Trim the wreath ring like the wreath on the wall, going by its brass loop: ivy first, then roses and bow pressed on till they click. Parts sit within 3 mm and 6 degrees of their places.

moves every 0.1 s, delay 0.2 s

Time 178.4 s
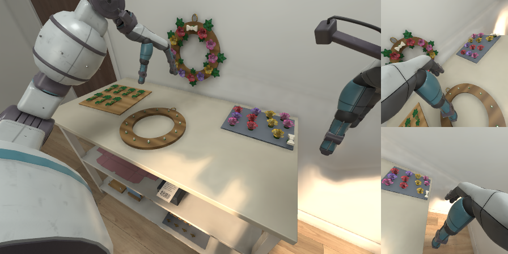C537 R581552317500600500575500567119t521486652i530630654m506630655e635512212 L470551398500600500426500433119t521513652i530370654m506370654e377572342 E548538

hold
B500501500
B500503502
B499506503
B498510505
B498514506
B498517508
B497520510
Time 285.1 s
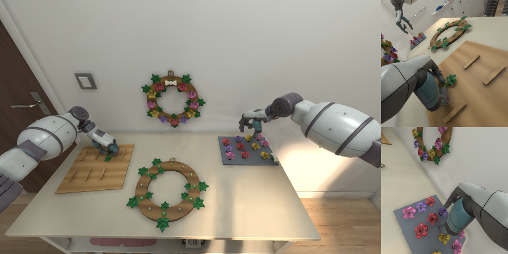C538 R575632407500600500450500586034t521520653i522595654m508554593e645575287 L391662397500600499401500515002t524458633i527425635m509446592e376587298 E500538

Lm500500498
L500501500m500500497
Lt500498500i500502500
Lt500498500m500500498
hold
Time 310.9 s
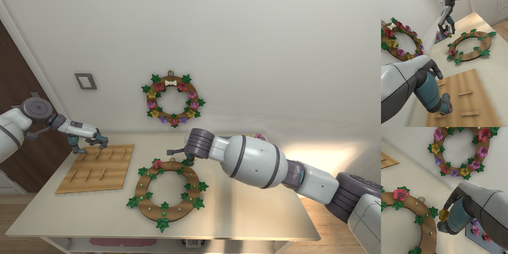C538 R498641374501600506492494599026t522526653i522589654m509554591e609601305 L390630374500600499407499464031t524477635i524407636m508445593e343576260 E500538

R433500487500496500500e444507517
R434500487501496500500e444505515
R440504488501496500500e450505510
R451506491500497501500e458505506
R469511494500498501500e474505501
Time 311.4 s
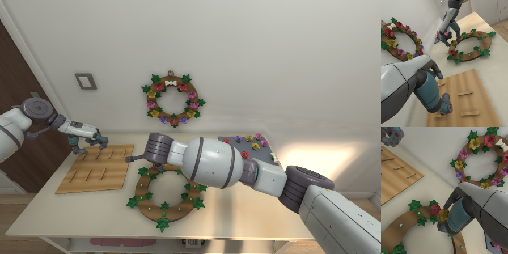C538 R464642367501600506485494599026t522526653i522589654m509554591e580605314 L391630374500600499407499464031t524477635i524407636m508445593e343576260 E500538

R486513497
R497509500
R500504500
hold
hold
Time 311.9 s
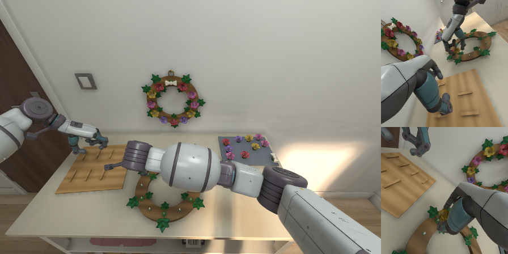C538 R450646365500600506482494598026t522526653i522589654m509554591e568607315 L391630374500600500407500464031t524477635i524407636m508445593e343576260 E500538

hold
R499506500500500499500
R499512499
R498514499
R499511499
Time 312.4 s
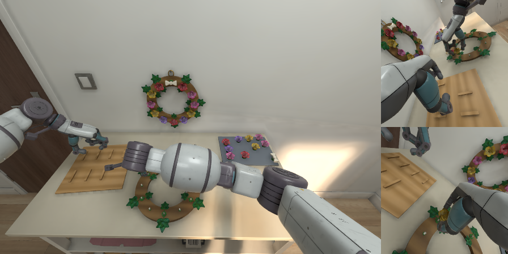C538 R450647365500600507482494598026t522525653i522590654m509554591e568608315 L391630374500600500407500464031t524477635i524407636m508445593e343576260 E500538

R500506500501500500500
hold
hold
hold
hold
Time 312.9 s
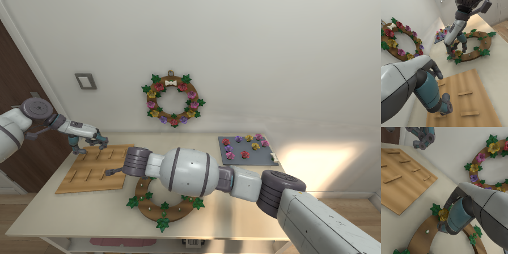C538 R449652364501600507482493598026t522525653i522590655m509554591e567610314 L391630374500600500407500464031t524477635i524407636m508445593e343576260 E500538

R500501501
hold
R500502501
R500503501
R500504501
R500503501
hold
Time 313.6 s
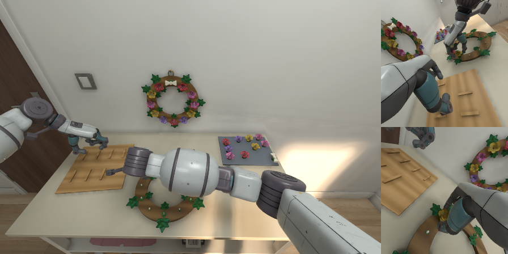C538 R449653365501600507482493598026t522525653i522590655m509554591e567610314 L391630374500600500407500464031t524477635i524407636m508445593e343576260 E500538

Ri500499500
hold
hold
R500493500
R502485499e502492505
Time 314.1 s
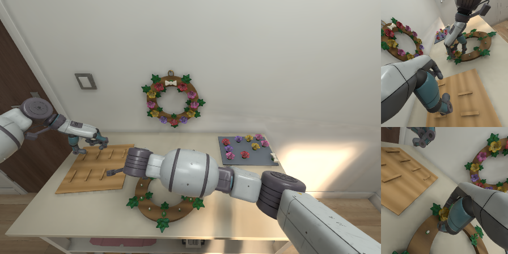C538 R449653365501600507482493598025t522526653i522589654m509554591e567610313 L391630374500600500407500464031t524477635i524407636m508445593e343576260 E500538

R509474495e508489507
R519470489e518490505
R535477479499500499500e533496497
R548489472e546500489
R552509469e552506480
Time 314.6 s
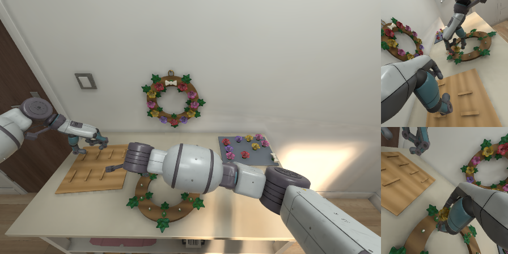C538 R453644363501600508482493598025t522526653i522589654m509554591e571607315 L391630374500600499407500464031t524477635i524407636m508445593e344576260 E500538

R547525472e548511476
R530539481e532515477
R513544491e516515482
R502536498
R500524500
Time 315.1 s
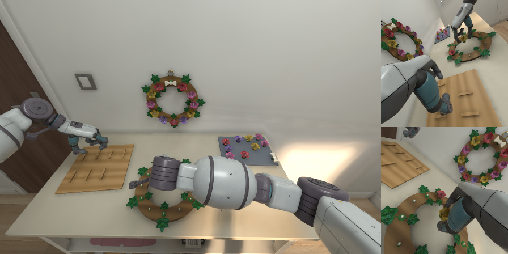C538 R474650350501600507482493598025t522526653i522589654m509554591e592610307 L390630374500600500407500464031t524477635i524407636m508445593e343576260 E500538

R500511500
hold
Ri500499500
R500501500
hold
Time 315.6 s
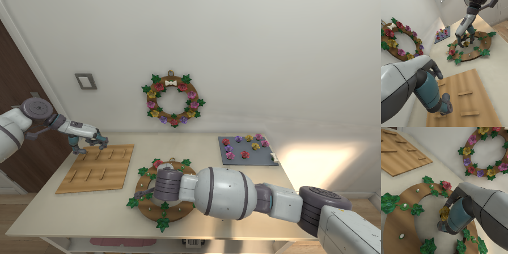C538 R475661350502600507482494598024t522527653i522588654m509554591e594614303 L390630375500600500407500464031t524477635i524407636m508445593e343576260 E500538

hold
hold
hold
hold
hold
Rt500497500i500503500m500500501
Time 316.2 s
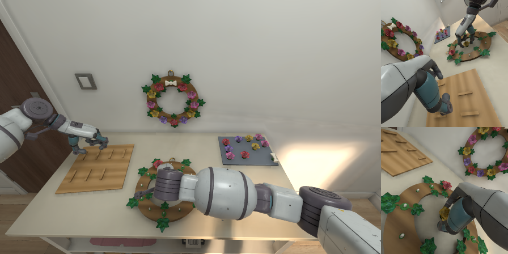C538 R475661349502600506482494598024t522527653i522588654m509554591e594614303 L391630374500600500407500464031t524477635i524407636m508445593e343576260 E500538

Rt499494500i499507500m500500502
Rt500493500i499508500
Rt499493500
Rt500494500
Rt500494500
hold
